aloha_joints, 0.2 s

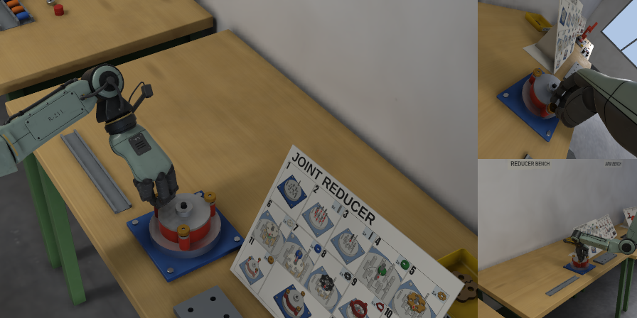R joints -43 9 87 -37 -98 89, 496 223 916, -1 0 -100, 63 -77 -1, 0, tips 10 51 143, 32 73 150, 8 64 145, -13 52 67. Torso joints 825. Base. Camera 617 -888 1975, 4 75 -66, 100 -5 0
[-0.753, 0.166, 1.517, -0.643, -1.705, 1.554, 0.00, 0.010, 0.051, 0.143, 0.032, 0.073, 0.150, 0.008, 0.064, 0.145, -0.013, 0.052, 0.067, 0.825, 0.000, 0.000, 0.000]

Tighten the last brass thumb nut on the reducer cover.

[-0.754, 0.180, 1.491, -0.644, -1.695, 1.559, 0.00, 0.023, 0.073, 0.134, 0.028, 0.055, 0.144, 0.008, 0.057, 0.143, -0.013, 0.051, 0.068, 0.825, 0.000, 0.000, 0.000]
